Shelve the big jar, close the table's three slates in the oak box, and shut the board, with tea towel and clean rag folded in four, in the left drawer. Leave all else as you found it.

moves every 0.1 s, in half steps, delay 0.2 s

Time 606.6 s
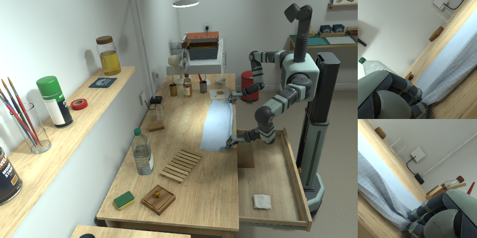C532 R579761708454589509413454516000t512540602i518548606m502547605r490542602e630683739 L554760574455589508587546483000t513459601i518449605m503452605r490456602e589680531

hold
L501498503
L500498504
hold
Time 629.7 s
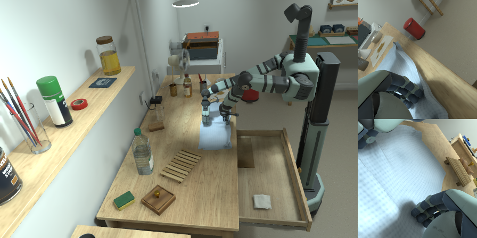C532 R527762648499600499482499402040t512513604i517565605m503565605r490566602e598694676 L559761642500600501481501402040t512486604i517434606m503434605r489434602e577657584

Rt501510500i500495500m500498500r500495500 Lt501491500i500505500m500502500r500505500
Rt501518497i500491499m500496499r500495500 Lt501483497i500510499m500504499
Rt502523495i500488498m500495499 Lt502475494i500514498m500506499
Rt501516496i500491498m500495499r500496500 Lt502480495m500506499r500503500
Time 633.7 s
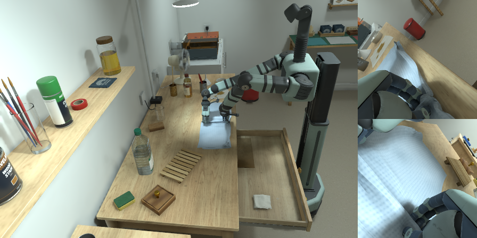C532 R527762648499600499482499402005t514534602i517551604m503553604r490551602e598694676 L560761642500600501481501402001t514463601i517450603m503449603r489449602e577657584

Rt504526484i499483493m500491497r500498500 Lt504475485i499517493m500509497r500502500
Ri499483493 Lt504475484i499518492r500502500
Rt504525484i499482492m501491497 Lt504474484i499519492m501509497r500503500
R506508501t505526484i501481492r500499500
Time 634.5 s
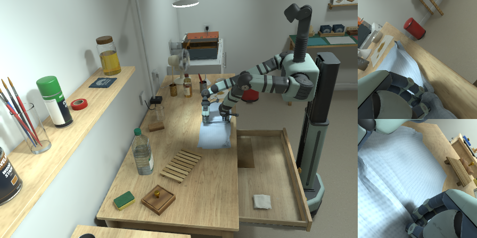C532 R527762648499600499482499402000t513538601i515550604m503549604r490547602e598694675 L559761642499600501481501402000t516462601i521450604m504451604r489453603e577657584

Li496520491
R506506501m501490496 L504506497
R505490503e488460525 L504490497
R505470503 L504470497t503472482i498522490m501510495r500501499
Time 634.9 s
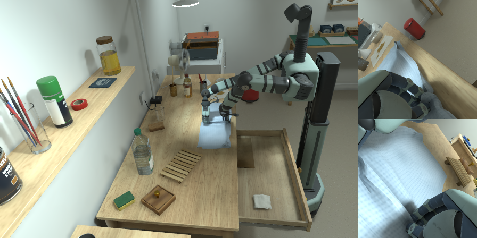C532 R527762648499600499482499402000t513538601i516550604m503549604r490546602e598694675 L559761642500600501481501402000t515462601i519450604m503451604r489454603e577657584

R506452501500500500500t505528482i500479491 L504454500
R509444500r500499500 L504448500r500501500
R509442500498502499500 L504446500
R506444501i499479490m500489496 L502448501501498498500
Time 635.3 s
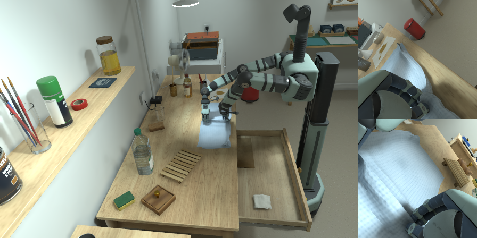C532 R527756648500600499482499402000t514538601i517550605m504549604r490546602e595678684 L559754641500600501481501402000t514462601i517449605m503452604r489455602e578650583

R504444502r500499500 L502446501
R503440499503500499500t504529481m500489495 L502442501
R504438500t504530481i498478490r500499500 L503438499
R504438500503500499500 L503438499
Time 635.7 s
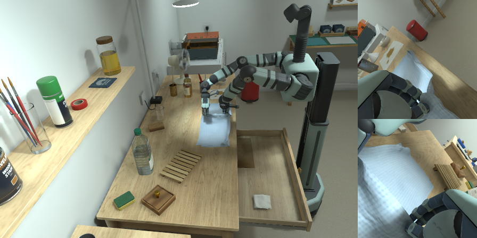C532 R527744648500600499481499402000t514538602i518549605m503548605r490545602e595667688 L559743641501600501482501402000t514462601i517449605m502452604r489455603e581641580

R504438500r500499500 L503438499503500499500
R504438500503500499500i498477489m501489495r500499500 L503438499
R505438498t504530480 L504438500
R510438498r500499500 L507438499
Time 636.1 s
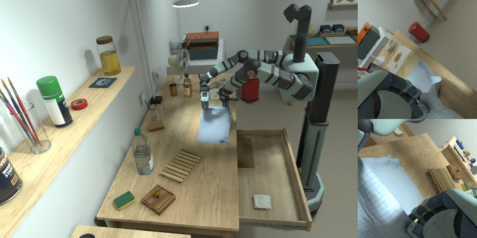C532 R527730648501600501481501402000t514538602i519550605m503548605r490544602e596657689 L560729641501600502482502402000t514462601i517449605m502452604r489455603e586632577

R512438499502500501500 L510438498
R511438501504500500500 L510440498502500501500
R512438499 L509440500
R512438497 L510440498
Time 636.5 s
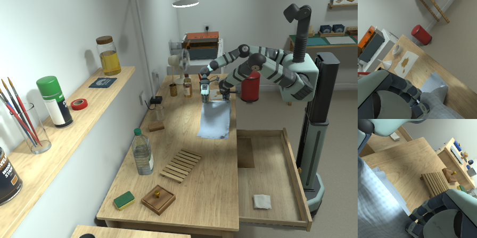C532 R528717648501600502481502402000t514538602i517550605m502547605r490543602e599648689 L561716641501600502482503402000t514462601i517449605m502452604r489455603e591624574

R517442497503500499500 L515442496501500498500
R524448496 L524446496
R529450494 L529450496e523478475
R531448495502500501500 L529450496502500501500e523480475
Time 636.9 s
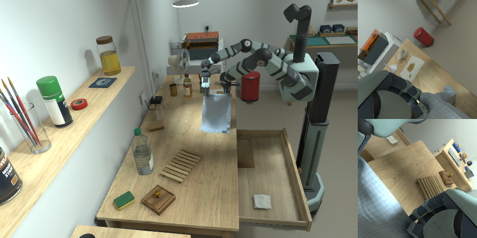C532 R531704648502600505481505402000t514538602i517550605m502547605r490543602e602639690 L563703641501600504482504402000t514462601i517449605m502452604r489455603e597617570

R529448496503500499500 L529450496
R529450494503500499500 L529450494
R534452494504500500500 L534452494503500499500
R538454494507500499500 L537454493
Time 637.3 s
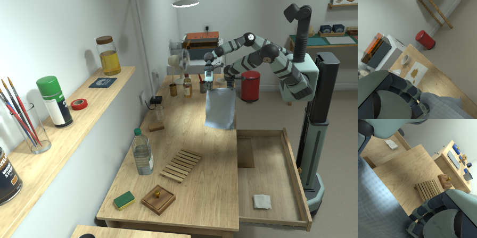C532 R537693646502600506481506402000t514538602i517550605m502547605r490543602e607630692 L569692640501600504482505402000t514462601i517449605m502452604r489455603e604611565

R529468494 L527468495503500499500
L512488497
hold
L499502502
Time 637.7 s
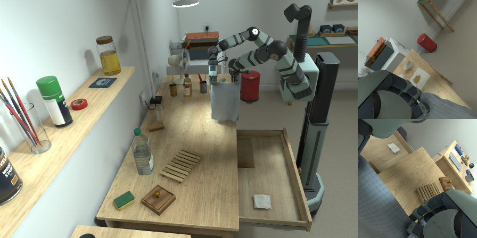C532 R543685645502600509481510402000t514538602i517550605m502547605r490543602e612624692 L575684638501600506482507402000t514462601i517449605m502452604r489455603e609609561

hold
hold
R507496499 L507496499
L507496499
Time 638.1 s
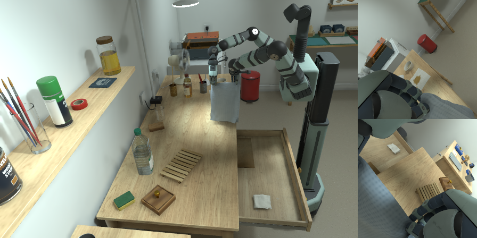C532 R542686645503600509481510402000t514538602i517550605m502547605r490543602e611624692 L575685639502600506482507402000t514462601i517449605m502452604r489455603e609609561

R504498500
L502498501
hold
hold
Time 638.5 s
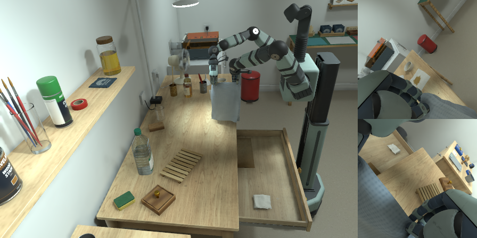C532 R543685645502600509481510402000t514538602i517550605m502547605r490543602e612624692 L575684638502600506482507402000t514462601i517449605m502452604r489455603e609608561

hold
hold
hold
hold
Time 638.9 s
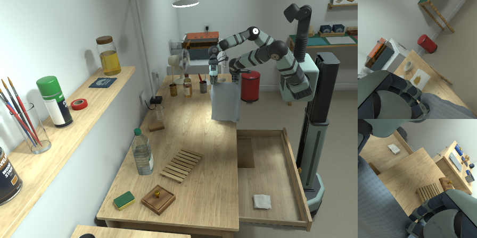C532 R543685645502600509481510402000t514538602i517550605m502547605r490543602e612624692 L575684638502600506482507402000t514462601i517449605m502452604r489455603e609608561

hold
hold
hold
hold
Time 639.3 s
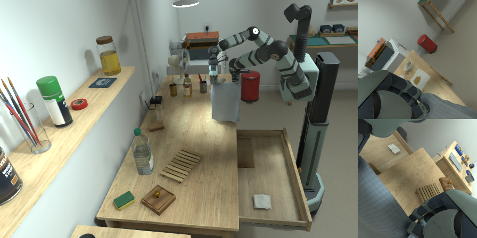C532 R543685645502600509481510402000t514538602i517550605m502547605r490543602e612624692 L575684638502600506482507402000t514462601i517449605m502452604r489455603e609608561

hold
hold
hold
hold
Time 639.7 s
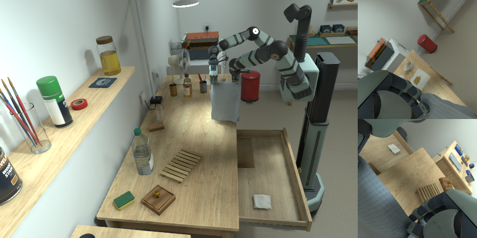C532 R543685645502600509481510402000t514538602i517550605m502547605r490543602e612624692 L575684638502600506482507402000t514462601i517449605m502452604r489455603e609608561

hold
hold
hold
hold
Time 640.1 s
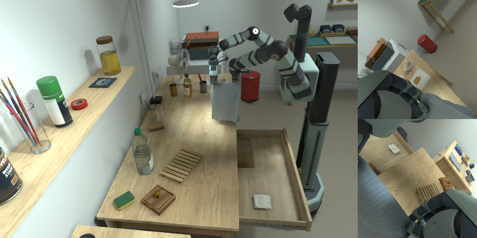C532 R543685645502600509481510402000t514538602i517550605m502547605r490543602e612624692 L575684638502600506482507402000t514462601i517449605m502452604r489455603e609608561

hold
hold
hold
hold
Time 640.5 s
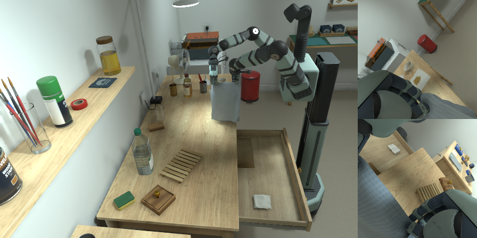C532 R543685645502600509481510402000t514538602i517550605m502547605r490543602e612624692 L575684638502600506482507402000t514462601i517449605m502452604r489455603e609608561

hold
R532498493502500501500 L533500496
R563498488 L562500490
R579496487502500501500 L578496486502500501500
R579498489503500499500 L579496487
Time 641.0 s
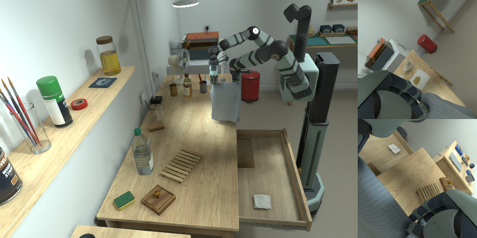C532 R547686644502599510482510402000t514538602i517550605m502547605r490543602e616620694 L579685638502600506482507402000t514462601i517449605m502452604r489455603e613607559

R575500487503500499500 L575498487e529494472
R566500487503500499500 L563500488e518502462
R539500492 L539500492501500498500
R514500498
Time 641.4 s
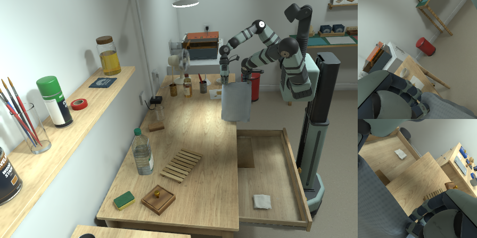C532 R563685641502599512481512402000t514538602i517550605m502547605r490543602e624614698 L596684635501600507482507402000t514462601i517449605m502452604r489455603e620605552

hold
hold
hold
hold
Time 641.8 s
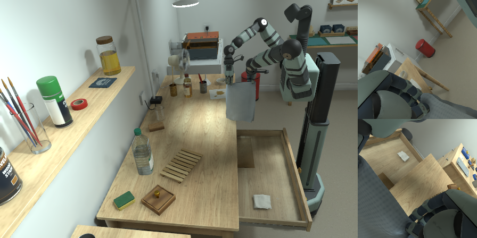C532 R566685641503599512481512403000t514538602i517550605m502547605r490543602e625614699 L599684634502600508482508402000t514462601i517449605m502452604r489455603e620605551

R503498499
hold
R500500500
hold
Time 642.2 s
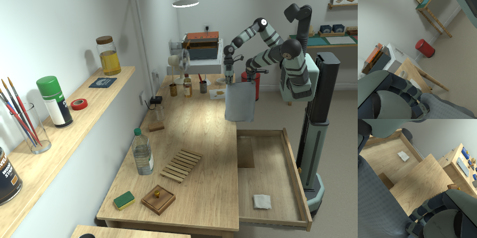C532 R566685641503599512482512403000t514538602i517550605m502547605r490543602e625614699 L599684634502600508482508402000t514462601i517449605m502452604r489455603e620605551

hold
hold
hold
hold
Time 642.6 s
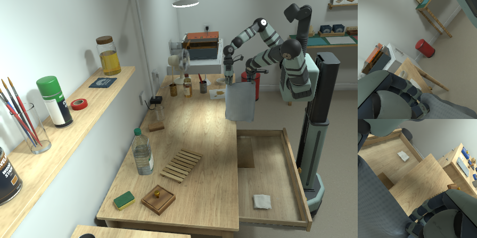C532 R566686641503599512482512403000t514538602i517550605m502547605r490543602e625614699 L599684634502600508482508402000t514462601i517449605m502452604r489455603e620605551

B494503500
B481509500
B467515500
B457519501
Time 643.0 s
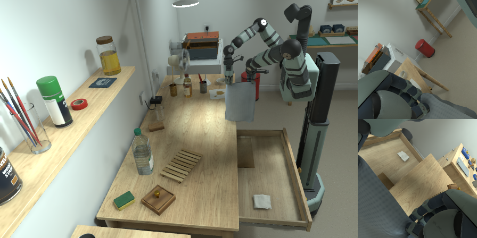C532 R567686640503599512482512402000t514538602i517550605m502547605r490543602e628614696 L599685634503600507482508402000t514462601i517449605m502452604r489455603e623605549

B450522501
B448523501
B452522500
B460519500
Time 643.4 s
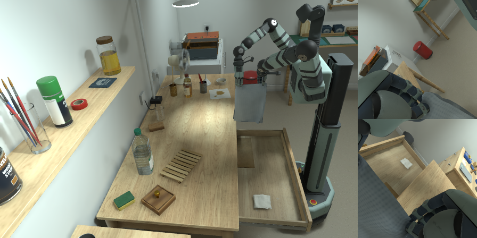C532 R586685627502599512482512402000t514538602i517550605m502547605r490543602e647613684 L619684621502600508482508402000t514462601i517449605m502452604r489455603e642605536

B471514500
B484507500
hold
hold
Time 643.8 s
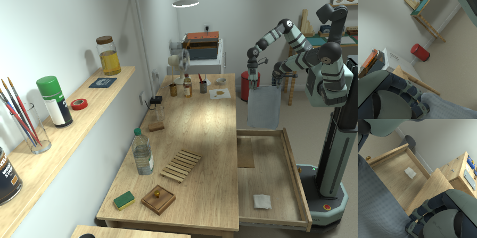C532 R600685616503599512482513403000t514538602i517550605m502547605r490543602e658614675 L633684610502600508482508402000t514462601i517449605m502452604r489455603e654605527

hold
hold
hold
hold
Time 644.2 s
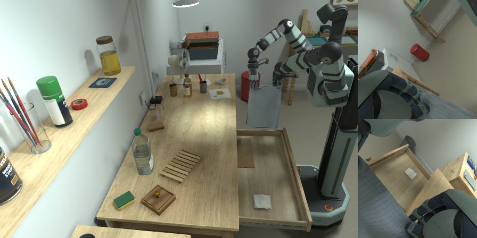C532 R599686618503599512482512402000t514538602i517550605m502547605r490543602e658614675 L631685611503600507482508402000t514462601i517449605m502452604r489455603e654605528

hold
hold
hold
R502498501
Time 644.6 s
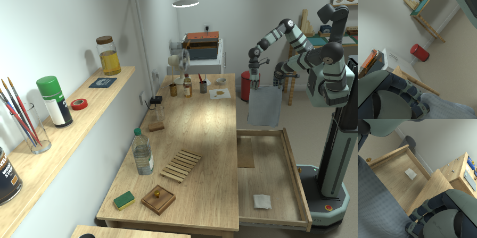C532 R600685617502599512482512402000t514538602i517550605m502547605r490543602e658614675 L633684610502600508482508402000t514462601i517449605m502452604r489455603e654605527

hold
hold
L504498500
R502506501 L502504501
